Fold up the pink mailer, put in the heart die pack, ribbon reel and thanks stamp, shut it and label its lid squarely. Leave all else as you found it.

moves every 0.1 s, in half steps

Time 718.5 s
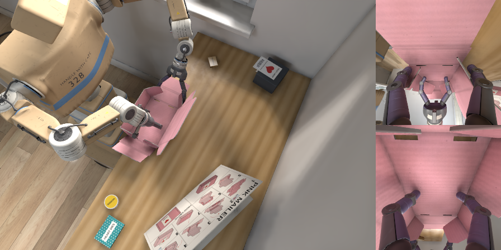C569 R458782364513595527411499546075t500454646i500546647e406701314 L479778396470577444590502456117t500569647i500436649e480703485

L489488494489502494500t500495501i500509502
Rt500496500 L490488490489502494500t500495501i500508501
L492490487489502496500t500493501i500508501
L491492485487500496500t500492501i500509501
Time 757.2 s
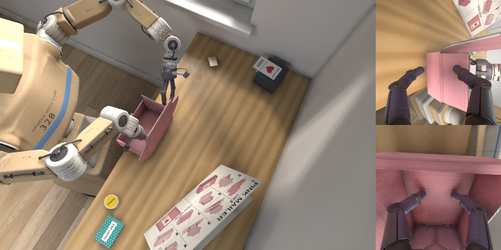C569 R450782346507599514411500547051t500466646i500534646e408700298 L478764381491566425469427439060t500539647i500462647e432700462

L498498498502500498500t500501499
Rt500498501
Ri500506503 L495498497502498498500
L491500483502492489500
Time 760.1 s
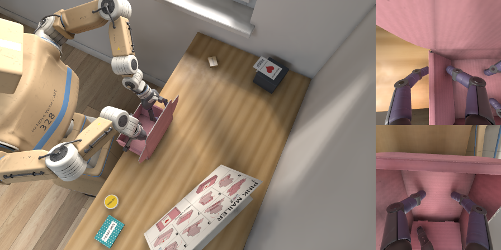C569 R450782346507599514411500547051t500466646i500534646e408700299 L474778369547583471453496412031t500524645i500477645e434689435

Ri500510503 L508520509497500492500t500495499i500509498
Rt500496501 L506508511484500503500t500493498i500509498
L504502510481500507500t500492498i500509498
L503498506483500509500t500491498
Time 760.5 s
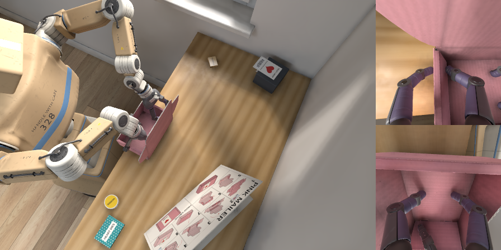C569 R450782346507599514411500547051t500466646i500534646e408700298 L475780371548580465453490412021t500522645i500484644e435692440

L503496506485498509500t500489497i500507498
L503496506485498509500t500488497i500509498
L503496506485500507500t500488496i500511497
Ri500511503 L503496506485500507500t500486495i500512496
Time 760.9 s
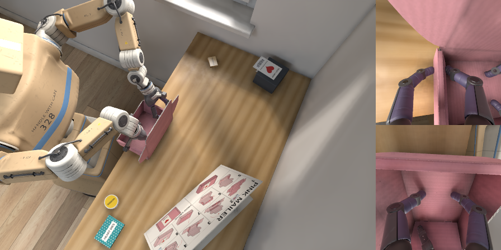C569 R450782346507599514411500547051t500466646i500534646e408700298 L475780371544580459454480413019t500520645i500485644e435695447

Rt500496501 Lt500484495i500513496
Lt500483494i500514495
Lt500483493i500515494
Lt500482492i500517493
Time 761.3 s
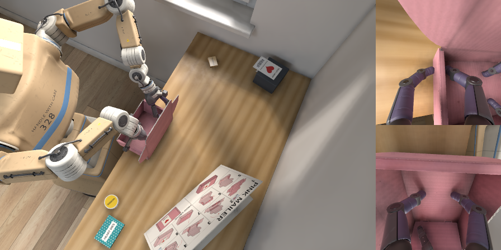C569 R450782346507599514411499547051t500466646i500534646e408700298 L475780371542578454454475415017t500520646i500486644e435696450

hold
Lt500481492i500519492
Ri500512503 Lt500480491i500520491
hold
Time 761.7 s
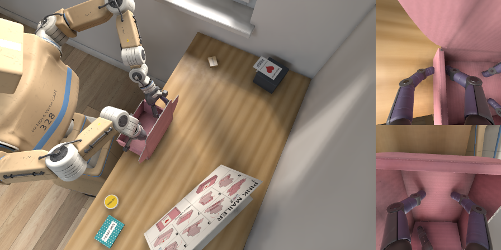C569 R450782346507599514411499547051t500466646i500534646e408700298 L475780371542578454454475415017t500520646i500486644e435696450

L503494504496500503500t500478490i500522490
L503492504492500503500
Rt500495501 L503492504490498504500t500477489i500523489
L501490504489498504500
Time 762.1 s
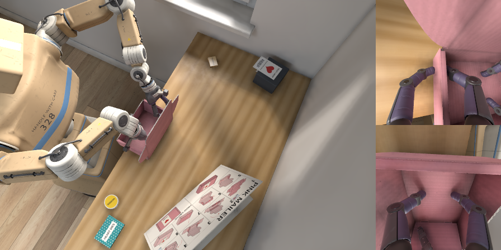C569 R450782346507599514411499546051t500466646i500534647e408700298 L476780371541578452455471415013t500517645i500487644e435697452

L500490502489500504500t500479490i500524489
L500488500490500504500t500481491i500524488
Ri500512502 Lt500485493i500525488
L500488498496500501500
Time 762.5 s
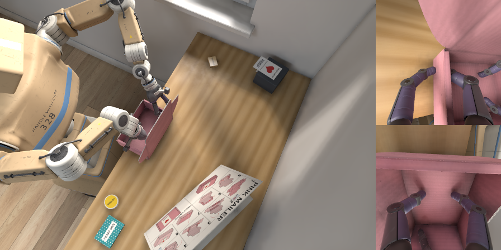C569 R450782346507599514411500546051t500466646i500534647e408700298 L476779372539576448456466417005t500511643i500489644e434699455

Lt500484492i500526487
hold
Lt500482491i500527486
Ri500513502
R497516505502500498500
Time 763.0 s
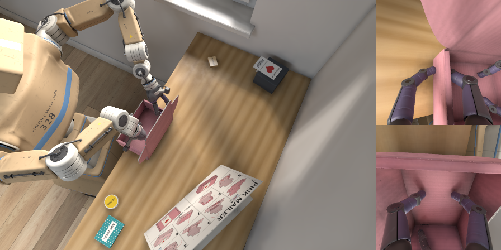C569 R450782345507599514412500547052t500466646i500534646e408700298 L476779372539576448456465417005t500511644i500489645e434699455

R502502512513502492500
R512490522524508484500i500512502
R523488537532518474500t500499500i500504501
R529490548539528469500t500509498i500483497 L494498501
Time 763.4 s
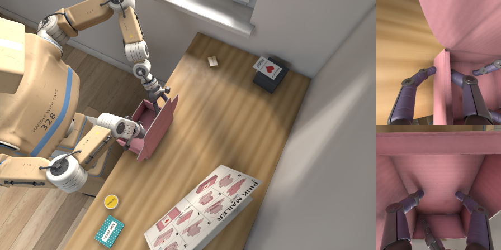C569 R454780352521593529416502555064t500462647i500543648e408702290 L476778371539575447456465417005t500511644i500490645e434699456

R532494553543534468500t500518496i500468493
R534498553541534468500t500524493i500461487
R534504553532528474500t500495501i500506501
R529508552525524479500i500518505
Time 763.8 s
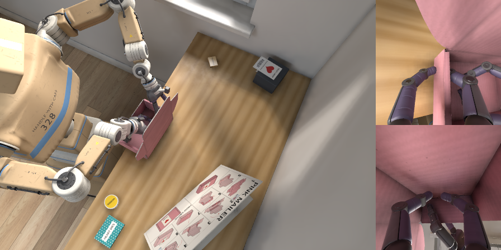C569 R462781363546578543431501572027t500475644i500519644e408712283 L476778372539575447456465417004t500511644i500490645e434699456

R521506539516514487500
hold
R500500502t500498501
Rt500498501
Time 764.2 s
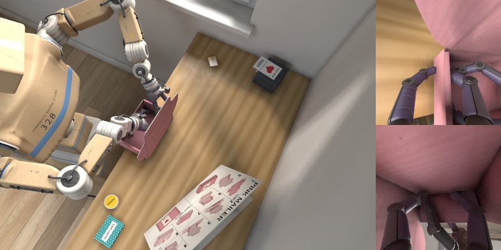C569 R464781367551574545434500575049t500467646i500532647e409716285 L476779372539576447456465417005t500511644i500490645e434699456

R498496500 L498496498500500500500
R501500508 L498498498
R504504513502502500500 L498498498
R504512511
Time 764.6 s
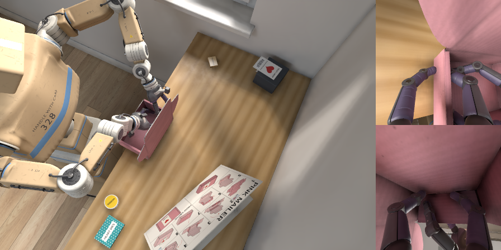C569 R465782368551573545434500575050t500465646i500532647e409717287 L476779372539576448456465417005t500511644i500490645e434699455

R501512506
R498510502
R498508500500500500500i500501500
Rt500501500
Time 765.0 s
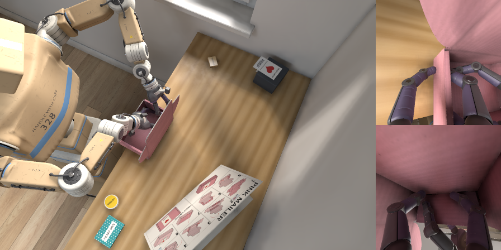C569 R465783369552573545434500576050t500465646i500532646e409718288 L476780372539576448456466417005t500511645i500489645e434699455

Ri500502500
Lt500487493i500521489
Ri500502501 L498490498t500495498i500508497
Rt500501500 L498486502500498502500t500501500i500499500
L494470501514488512500t500503500i500497500
Rt500502500i500502501 L488454500527474526500t500500499i500500499
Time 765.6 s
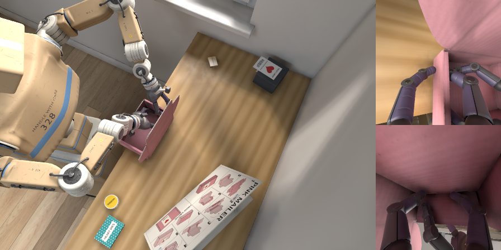C569 R465783369552573545434500576050t500465646i500532646e409718288 L476777372538579452460467415010t500513645i500487646e434696453

L484448501529462536500t500501500i500499500
L483450505523454541500t500506500i500494500
L481456507514450546500t500516501i500482500
Ri500503502 L479460510508444547500t500507501i500491501
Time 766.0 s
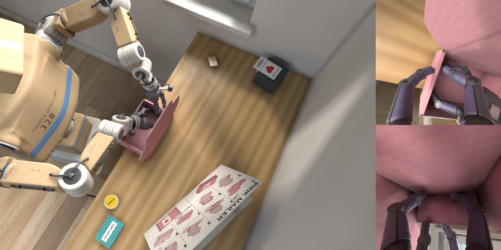C569 R466783369552572545434500575050t500466646i500533646e409718288 L473768373524593474495474403024t500520645i500480646e432685439

L481466509504440546500t500513501i500487501
L483472509504438544500t500507500i500494500
Ri500503501 L485480509503436540500t500510500i500492500
Rt500502500 L487488508502430536500t500505500
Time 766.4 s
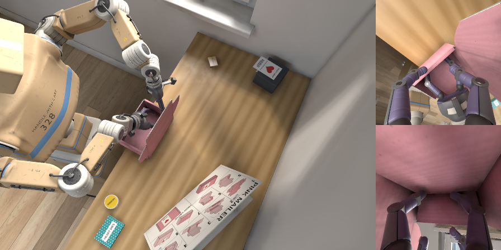C569 R466783369552572546434500575050t500466646i500533647e409718288 L469762375504598482543482412047t500532646i500468647e432685431

L489496506504426532500t500505500i500495500
Ri500503501 L490502504503428530500e501510471
L492510503504442522500e502510479
L494518503503458516500e506516487
